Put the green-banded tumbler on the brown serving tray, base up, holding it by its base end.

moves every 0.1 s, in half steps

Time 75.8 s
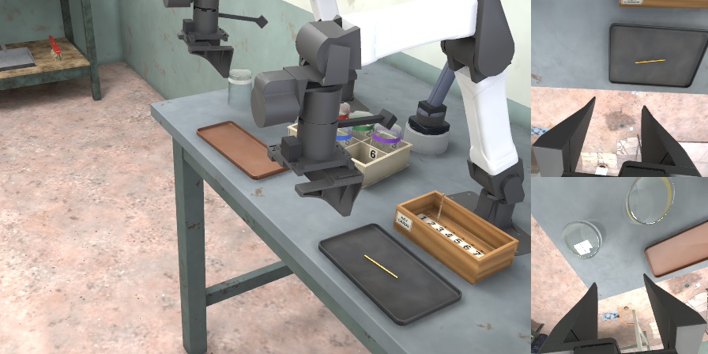C531 R477623582504600501536500407075 L530624443502600501536501407075

hold
R508496494498494501500
R524488485497486503500
R547480474493476505500
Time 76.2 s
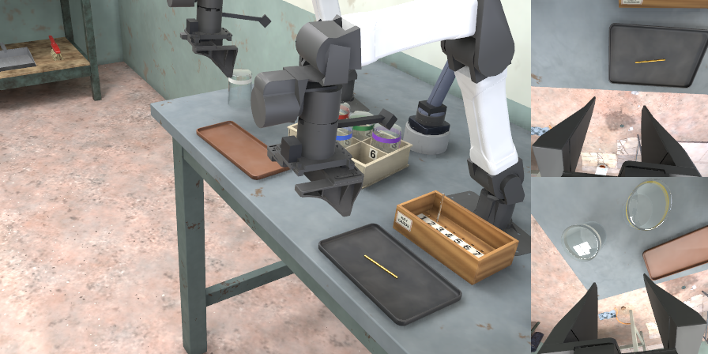C531 R480622580503600500542499409075 L530624443502600501536501407075

R569474458492466506500
R586472446490460508500
R597478442490460508500
R604482443490460507500
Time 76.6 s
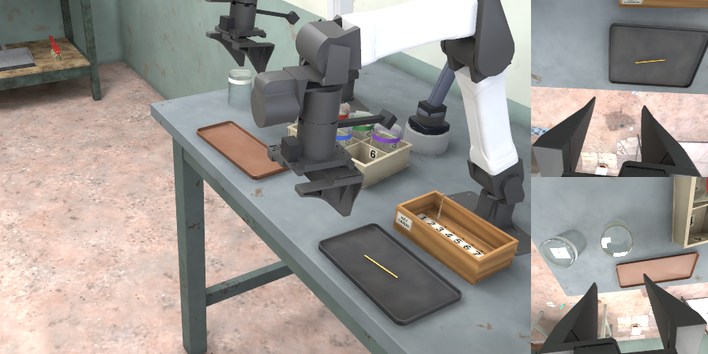C531 R498618570498600493565496424075 L530624443502600501536501407075

R606486442492462506500
R606488438492462506500
R604494437490462508500
R602496438490462508500
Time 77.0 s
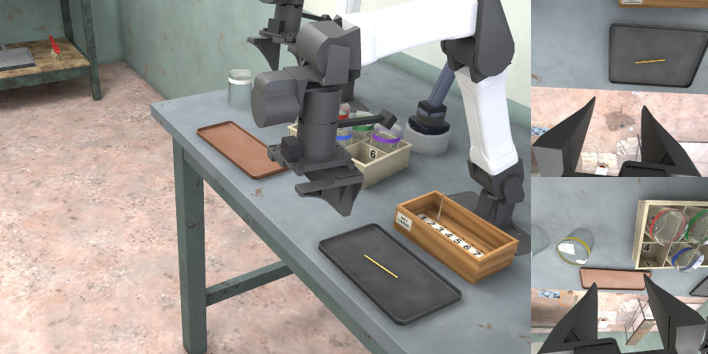C531 R518617558496599486583495445075 L530624443502600501536501407075

R604498439492462506500
R603500439492462506500
R601506442490462508500
R599510441490462508500
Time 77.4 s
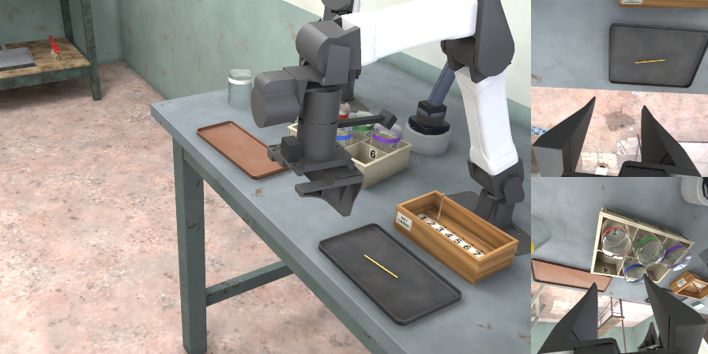C531 R539617546497598478595496470075 L530624443502600501536501407075

R593512441490462508500
R579512450492464508500
R560510462494470507500
R537506476495480504500
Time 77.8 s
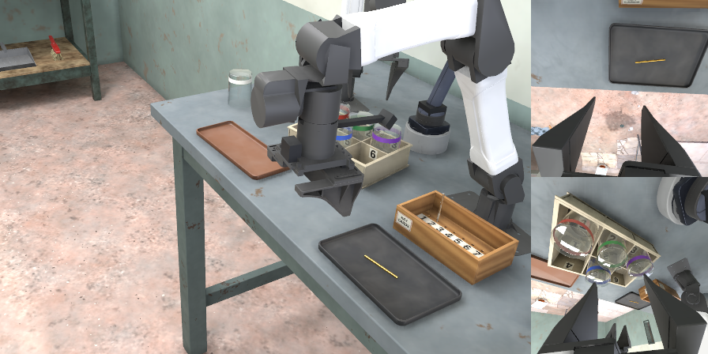C531 R553620538499596474600499493075 L530624443502600501536501407075

R516502487
hold
hold
R488514498503500501500
R480530504507500501500
